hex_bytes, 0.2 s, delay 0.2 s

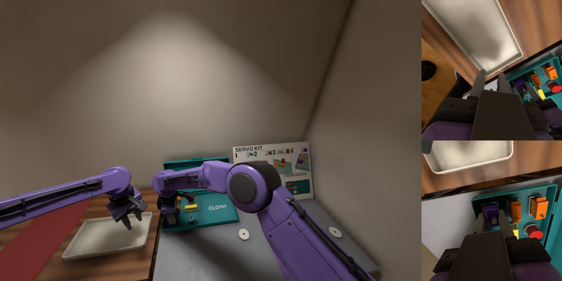R -164 579 378, -1 100 0, -15 0 99, 31. L -290 515 321, 0 100 0, 60 0 80, 29. Base. Camera 1427, 0 47 88, 100 0 0

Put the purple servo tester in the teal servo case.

7FF804849800800800FFE800800800800800800B09800800800
